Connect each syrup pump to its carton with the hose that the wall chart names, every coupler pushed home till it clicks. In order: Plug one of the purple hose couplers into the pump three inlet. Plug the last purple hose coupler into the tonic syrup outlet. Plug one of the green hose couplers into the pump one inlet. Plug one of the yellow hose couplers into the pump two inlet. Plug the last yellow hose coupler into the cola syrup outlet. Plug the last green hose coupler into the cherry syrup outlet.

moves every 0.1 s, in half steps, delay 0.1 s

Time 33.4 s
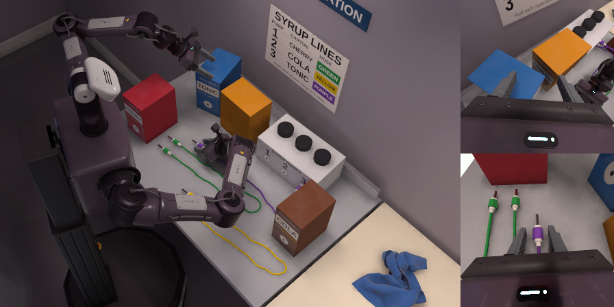C554 R480925563439560552565500576040e504860456 L493865605577564496495500400078e367833618

R498498498498502500460
hold
hold
hold
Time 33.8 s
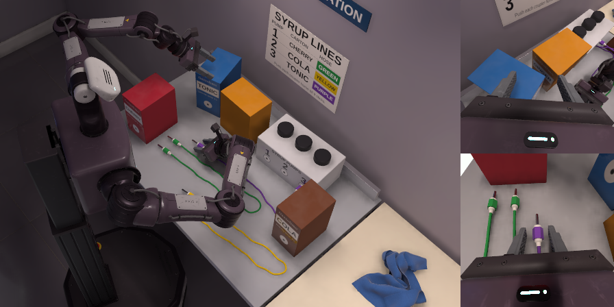C554 R480925563440561552565501576040e504860456 L493865605577564496495500400078e367833619

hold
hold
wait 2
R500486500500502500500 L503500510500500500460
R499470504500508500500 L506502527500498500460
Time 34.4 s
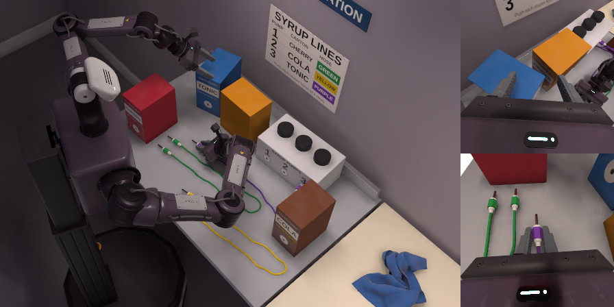C554 R480925563440561552565501576019e504860456 L493865605577564496495500400078e367833619

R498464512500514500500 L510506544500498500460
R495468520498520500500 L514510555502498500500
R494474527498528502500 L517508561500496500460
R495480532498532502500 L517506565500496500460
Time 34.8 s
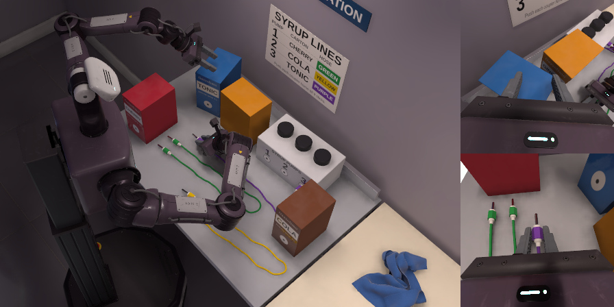C554 R480919566445561557573501569021e504860453 L496867615577564497496500400048e368833619

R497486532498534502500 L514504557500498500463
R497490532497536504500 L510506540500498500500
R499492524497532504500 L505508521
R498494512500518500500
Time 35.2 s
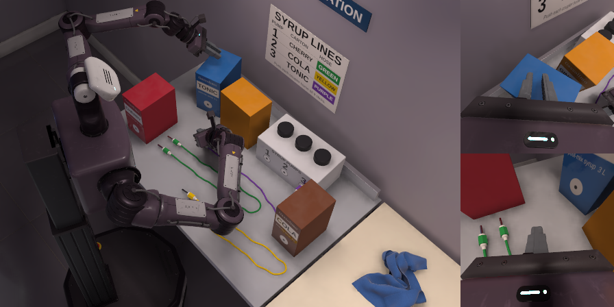C554 R479916574460562568588505547000e502865452 L499869628576565498498499400010e372832620

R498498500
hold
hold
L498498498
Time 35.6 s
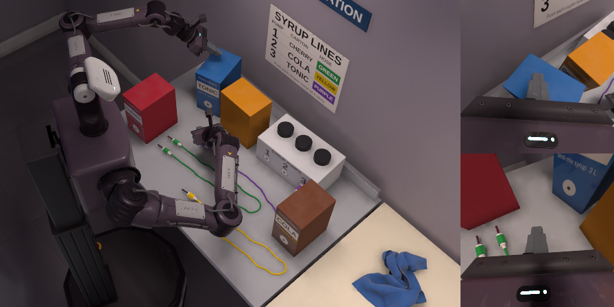C554 R479916575466562571591505540000e502866451 L499869628576564498498500400000e372832620

R499498496500498500540
R499496494500494500500
R503494490502490500500
R504492484502486498500
R505490480502480498500
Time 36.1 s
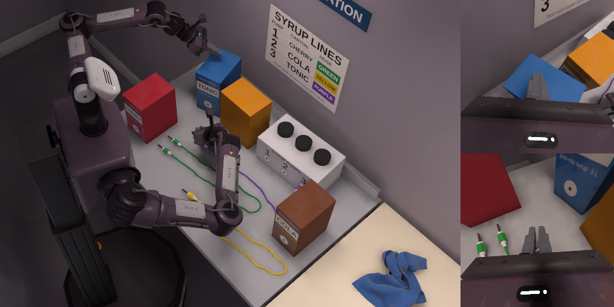C554 R480915574462562569589505545020e503865451 L499870629577564498498500400000e372832620

R507486477502476500500
R508488473502474500500
R510492471502472498500
R513494469502474498500
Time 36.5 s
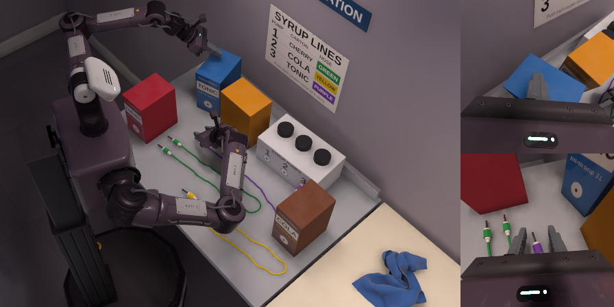C554 R482913569450561562579503561040e505859452 L499870628576564498498500400000e372832620

R513496469504478499500
R512500471502482498500
R512506475500484498500
R507508481502488498500
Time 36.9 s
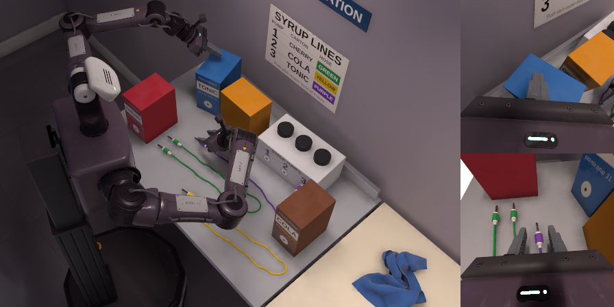C554 R485913564442560555569501572040e506856453 L499870628576564498498500400000e372832620

R502510488502494500500
R501508494500498500500
R499502496
hold
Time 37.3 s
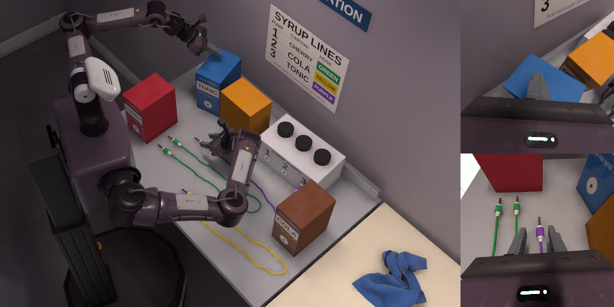C554 R486915562439560552565500576040e506855454 L499870628576564498498500400000e372832620

hold
hold
R493502505
R486508514
R484518516
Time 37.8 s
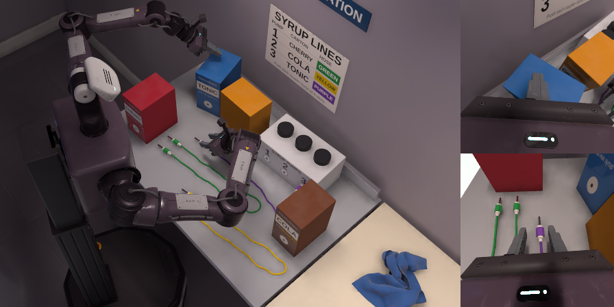C554 R486915562439560552565500576040e506855454 L499869628576564498498500400000e372832620

R486526514
R491530509
R493528503
R498522498
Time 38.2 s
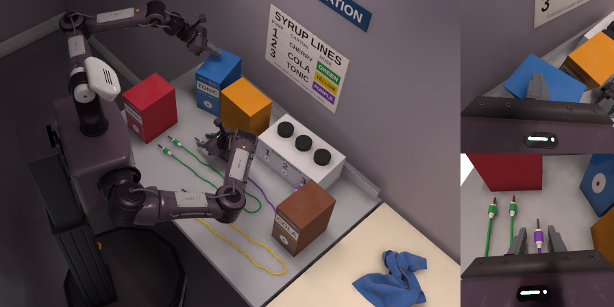C554 R483921566439560552565500576040e504857458 L499870629576564498498500400000e372832620

R498518498
R498512498
R496506497
hold
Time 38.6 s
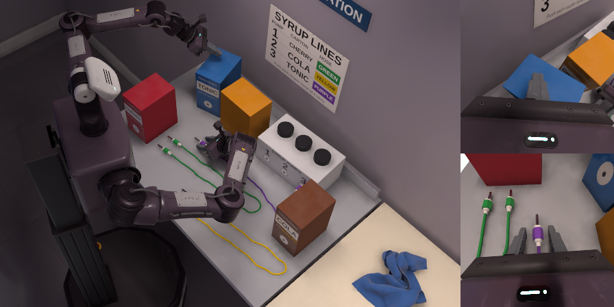C554 R482925566439560552565500576040e504859459 L499869628576564498498500400000e372832620

hold
R500498498500500500460
hold
hold
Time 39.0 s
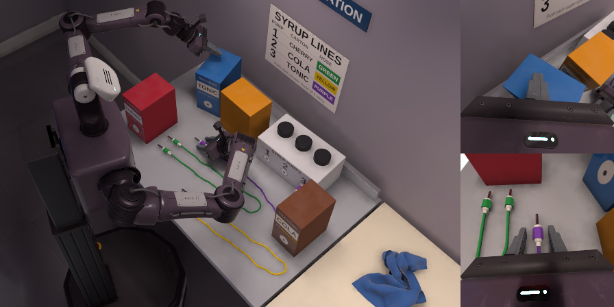C554 R482926566439560552565500576040e503859460 L499869628576564498498500400000e372832620

hold
hold
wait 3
R498484500500502500500 L500496498
R498470502500508500500 L500496500
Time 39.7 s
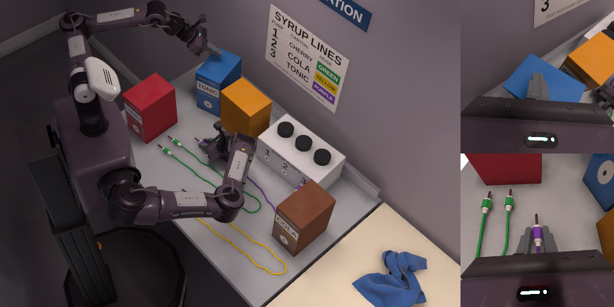C554 R482926566439560552565500576019e503859460 L499870629576564498498500400000e372832620

R495466509498514500500 L498500498
R491468517498520502500 L498506498
R490474525498528502500
R489480531498532502500
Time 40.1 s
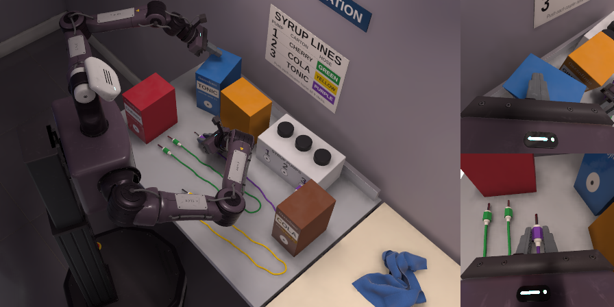C554 R482919569445561557572502569019e504859456 L500870629577564498498500400000e372832620

R492486529497534504500
R494490527497536504500
R494492525499536504500 L499498496
R495494523499536504500
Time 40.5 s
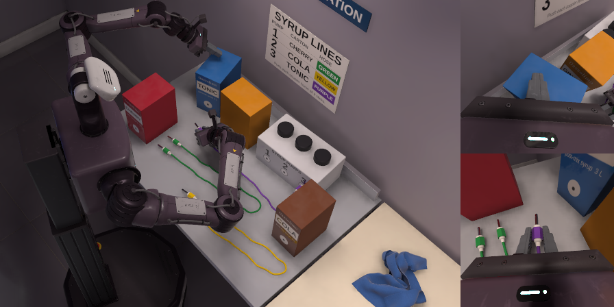C554 R480916576460561568588505548019e502864454 L500870629577564498498500400000e372832620

R497494522499536504500
R497494520497536504500
R499492518497536504500
R500490516499536504500
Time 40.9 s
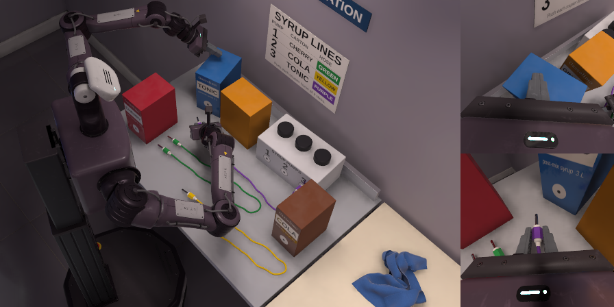C554 R480915581478562576597509522019e500870453 L500870629576564498498500400000e372832620

R498492514501536506500
R500492514501538506500
R500492516501536504500e479526517
R498492516503536505500
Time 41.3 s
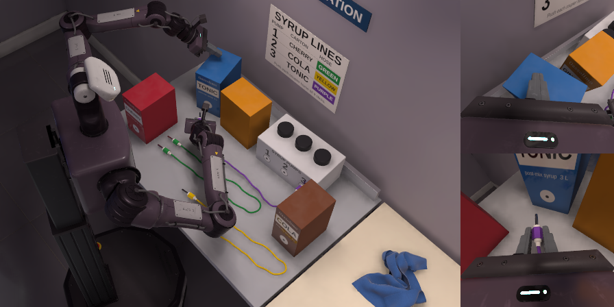C554 R480914585497561579599513493019e497874455 L500870629576564498498500400000e372832620

R495494518503536507500
R497498518503534505500
R498502516503530505500
R498504514503526505500
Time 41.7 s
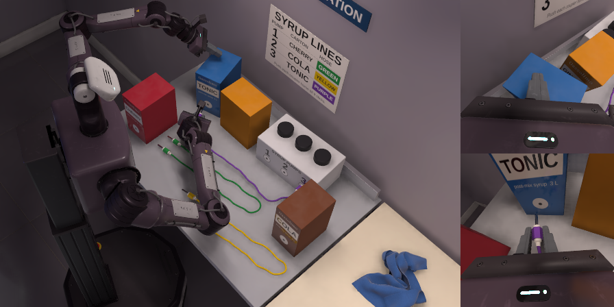C554 R480913589516560578593517468019e492879460 L500870629576564498498500400000e372832620

R500504514502520502500
R500508512502516502500
R503508508502512500500
R503506505502508500500
